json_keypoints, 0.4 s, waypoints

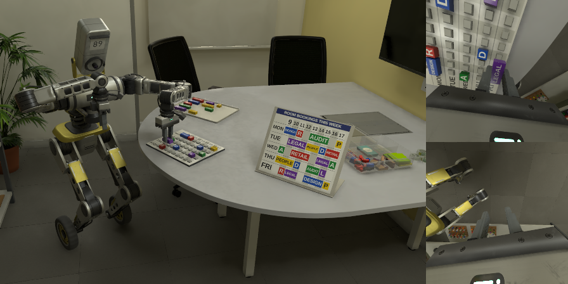R 329 -98 172, 0 0 -100, 97 -25 0, 35. L 459 162 75, 0 0 -100, 10 -100 0, 23. Base. Camera 1829 -867 896, -64 63 -44, 68 73 4
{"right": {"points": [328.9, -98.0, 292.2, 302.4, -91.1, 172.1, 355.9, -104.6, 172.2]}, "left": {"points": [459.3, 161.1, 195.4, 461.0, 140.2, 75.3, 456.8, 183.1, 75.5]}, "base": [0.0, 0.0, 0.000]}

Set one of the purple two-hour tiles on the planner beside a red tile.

{"right": {"points": [328.7, -98.2, 292.3, 302.2, -91.2, 172.2, 355.7, -104.7, 172.3]}, "left": {"points": [461.1, 159.2, 175.0, 462.0, 149.2, 55.0, 460.3, 169.2, 55.0]}, "base": [-0.2, 0.0, 0.000]}
